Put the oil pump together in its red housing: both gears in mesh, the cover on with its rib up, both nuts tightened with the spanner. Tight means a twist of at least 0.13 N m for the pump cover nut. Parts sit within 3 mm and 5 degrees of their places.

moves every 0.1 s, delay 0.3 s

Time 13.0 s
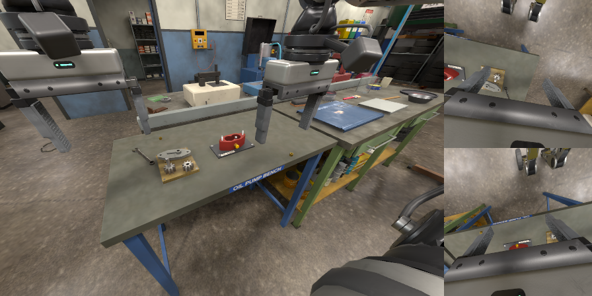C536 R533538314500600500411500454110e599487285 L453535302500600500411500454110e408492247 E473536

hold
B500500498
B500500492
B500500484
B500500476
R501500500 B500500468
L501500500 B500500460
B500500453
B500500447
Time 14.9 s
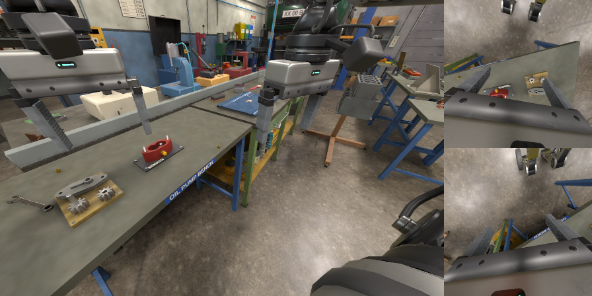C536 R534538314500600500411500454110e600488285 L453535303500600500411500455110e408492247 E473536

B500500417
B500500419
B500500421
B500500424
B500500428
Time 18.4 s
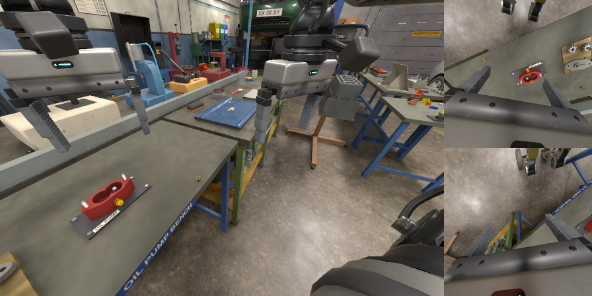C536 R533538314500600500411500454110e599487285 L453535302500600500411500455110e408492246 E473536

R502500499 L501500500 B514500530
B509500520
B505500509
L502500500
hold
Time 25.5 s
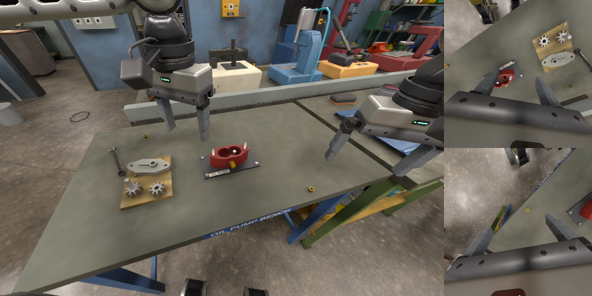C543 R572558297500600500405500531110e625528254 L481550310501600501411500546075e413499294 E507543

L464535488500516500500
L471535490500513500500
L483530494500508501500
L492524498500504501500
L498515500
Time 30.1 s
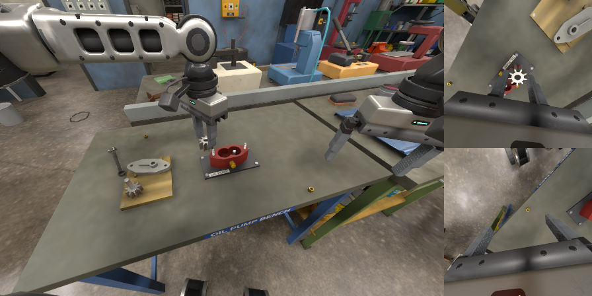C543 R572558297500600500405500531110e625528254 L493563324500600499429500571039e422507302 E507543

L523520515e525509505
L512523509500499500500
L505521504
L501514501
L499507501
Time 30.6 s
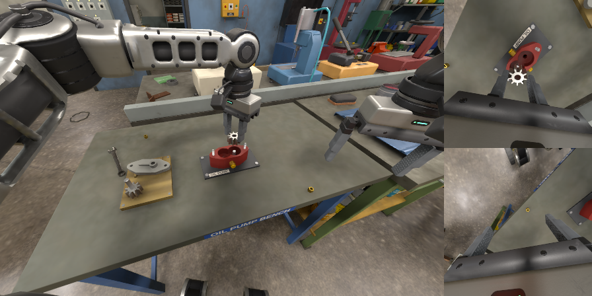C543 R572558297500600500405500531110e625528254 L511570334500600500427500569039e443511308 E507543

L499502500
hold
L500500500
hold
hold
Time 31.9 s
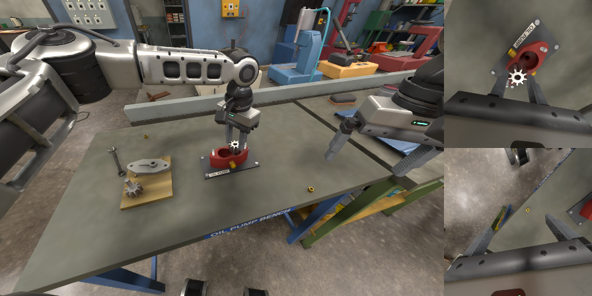C543 R572558297500600500405500531110e625528254 L512579335500600500427500568039e445516309 E507543

L500508500
hold
L500501500
hold
hold
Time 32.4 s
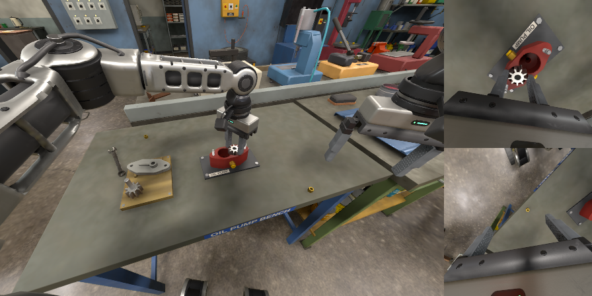C543 R572558297500600500405500531110e625528254 L512583335500600500427500568039e445519309 E507543

L500500500500500500510
L500500500500500500509
hold
hold
L500494500
L500484500
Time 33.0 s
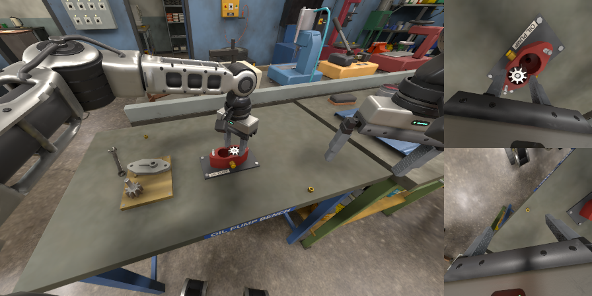C543 R572558297500600500405500531110e625528254 L512584335500600500427500568048e445519309 E507543

L498473499501499500500e497484497
L494466497500498500500e492479495
L484469493500496500497
L473479488500493500500
L463490483500490500500
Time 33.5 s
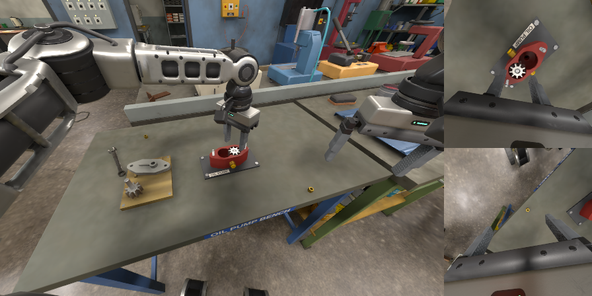C543 R572558297500600500405500531110e625528254 L511576334500600500426500568048e444516309 E507543

L457497480499488500500
R500500500 L454500479499487500495
L452502478500487500500e453497481
L452502478500487500497e453498477
L453502478499486500500e455502475
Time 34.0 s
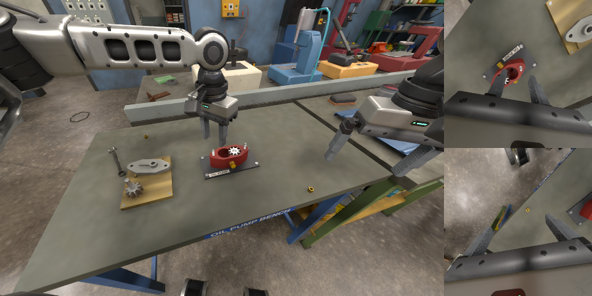C543 R572558297500600500405500531110e625528254 L494568326500600500416500555040e428509305 E507543

L453502479499486500500e456505472
L452502479499487501500
L453501478500487501495
L453501478500487501500
L454502479499488500500
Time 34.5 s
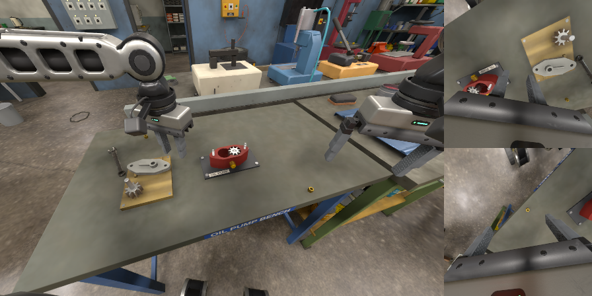C543 R572558297500600500405500531110e625528254 L468569315501600500405501532037e402510292 E507543

L456502480499488500500
L465505484500490501500
L480510491500494501500
L492512497499498500497
L497508500
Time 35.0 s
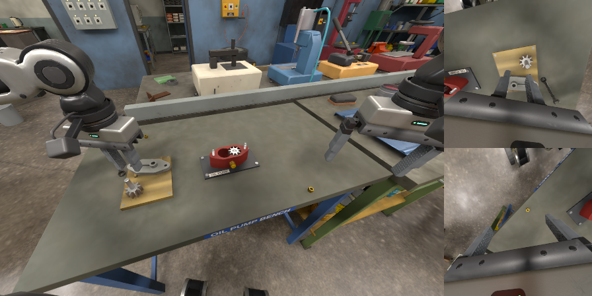C543 R573558297500600500405500531110e625528254 L444570304501600500401501510032e382518271 E507543

L499504500
hold
L501501500
hold
hold
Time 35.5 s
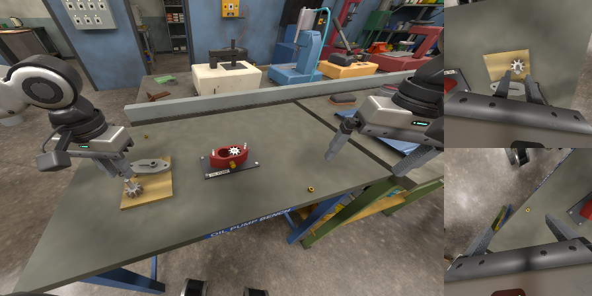C543 R573558297500600500405500531110e625528254 L441574302501600500400501507029e379522265 E507543

hold
L500508501500500501493
L501516501
L501519500
L500518500
L499515500
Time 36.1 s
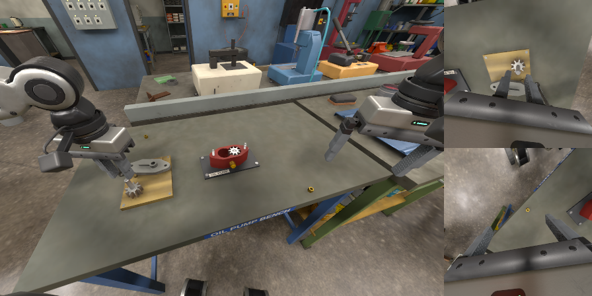C543 R572558297500600500405500531110e625528254 L441575302500600500400500507023e379522265 E507543

L500512500
L500507499
hold
L500500500
hold
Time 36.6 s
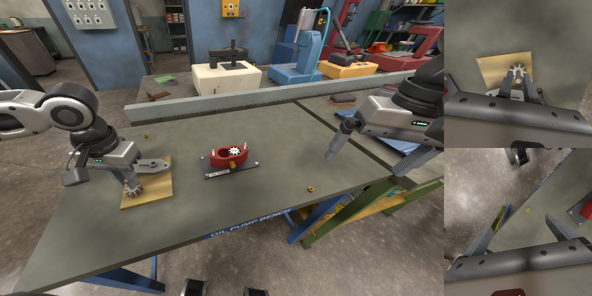C543 R572558297500600500405500531110e625528254 L441584302500600500400500507022e379524266 E507543

L500500500501500500478
L500500500
hold
hold
hold
hold
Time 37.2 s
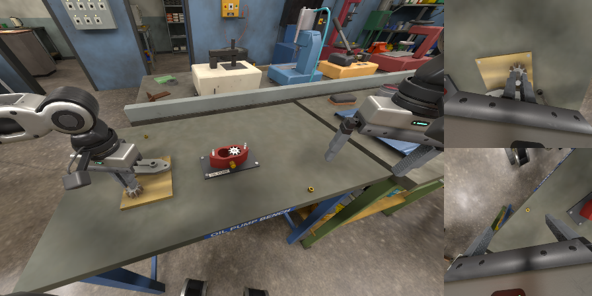C543 R573558297500600500405500531110e625528254 L441584302500600501400500507011e379525266 E507543

L500488500
L500475500e501490499
L501462501
L504455502500499500500
L510457505499498500500
L518466509500496500500
L528478513500494500500
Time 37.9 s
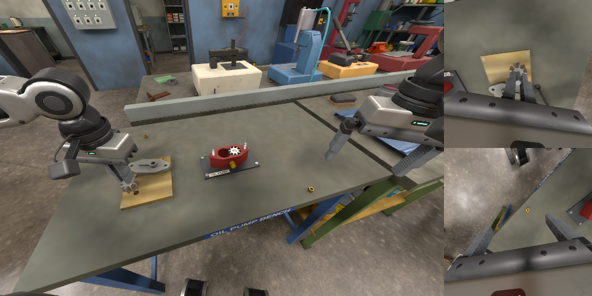C543 R573558297500600500405500531110e625528254 L441575302500600501400500507011e379521265 E507543

L536487518500492500500
L543495521500490500500e534478536
L547500522501489500500e537480535
L548501523501489499500e541483533
L548501523500489499500
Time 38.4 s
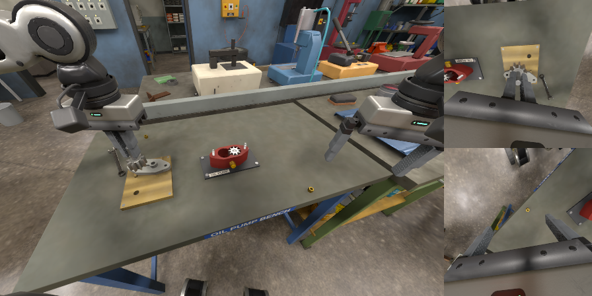C543 R573558297500600500405500531110e625528254 L453560308499600500400499498011e388512277 E507543

L548502523500489500500
L549501524501490500500
L549501524501490499500
L547502523501489499500
L542506520500490500500e544501514
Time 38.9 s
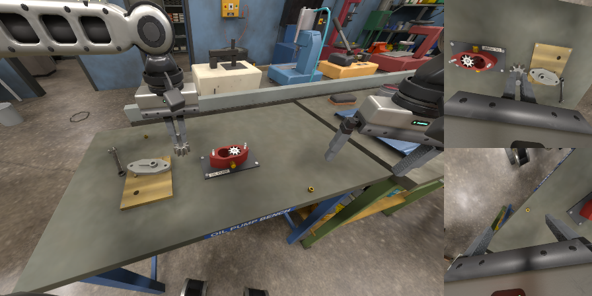C543 R573558297500600500405500531110e625528254 L478560320499600500402499478011e410503295 E507543

L535510517500492500500e538503510
L521516511e523506507
L508517506501498499500
L501513502
L499506501
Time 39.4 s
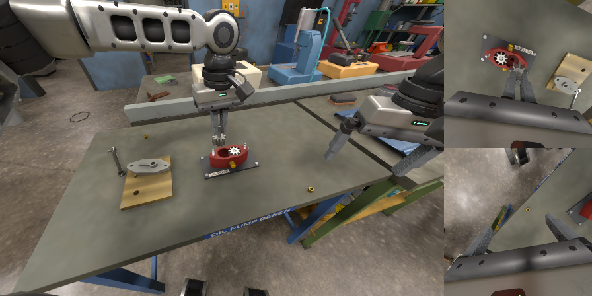C543 R572558297500600500405500531110e625528254 L502564331499600500408499460011e436504305 E507543

L500502500
hold
hold
hold
L500505500500499500500
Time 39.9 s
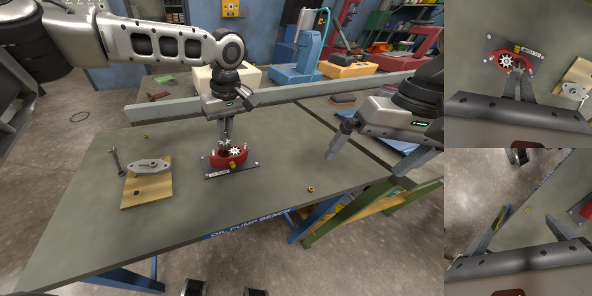C543 R572558297500600500405500531110e625528254 L503569332500600500409500459011e437506305 E507543

L500512500
L499514499500499501500
L500511499500499501500
L500510500500499500500
L500510500
L499509500
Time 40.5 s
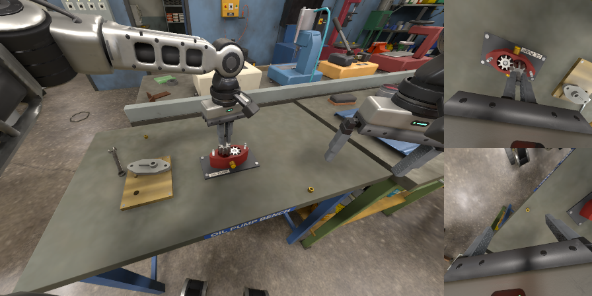C543 R573558297500600500405500531110e625528254 L503573332500600500409500458011e437508306 E507543

L500508500
L500509500
L500509500
L500505500
hold
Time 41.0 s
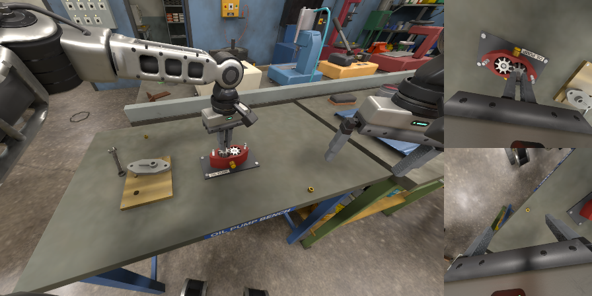C543 R573558297500600500405500531110e625528254 L503579332500600500409500458011e437511307 E507543

hold
L500501500500500500520
hold
hold
hold
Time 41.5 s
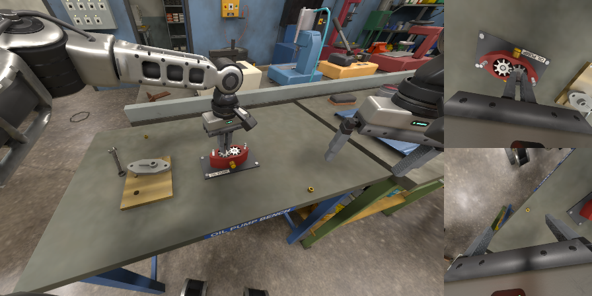C543 R572558297500600500405500531110e625528254 L503581332500600500409500458011e437512307 E507543

L500493500
L500481500e500489497
L497472500500498500500e497484495
L492469498500495500500e492483493
L482475497499491500507
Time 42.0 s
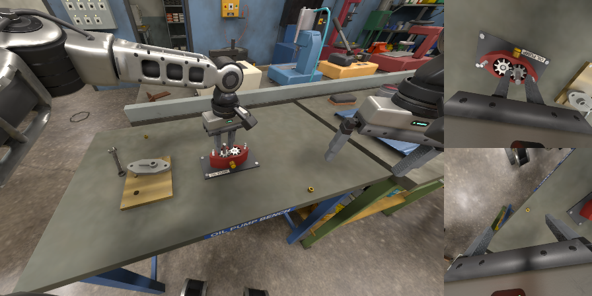C543 R573558297500600500405500531110e625528254 L503579332500600500409500458031e437512307 E507543

L473488496500486500500
L467498495500482500512
L465502495500481500500
L465501495499481500518
L465501495499480500500e471498487
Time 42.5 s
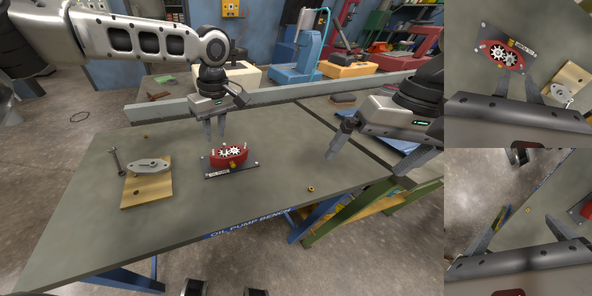C543 R572558297500600500405500531110e625528254 L495567331500600500418500443031e430505304 E507543

L465501495500480501505e471497485
L466501494500481500500e472499484
L465502494500481500506
L465501495500481500500
L465501495500481501505
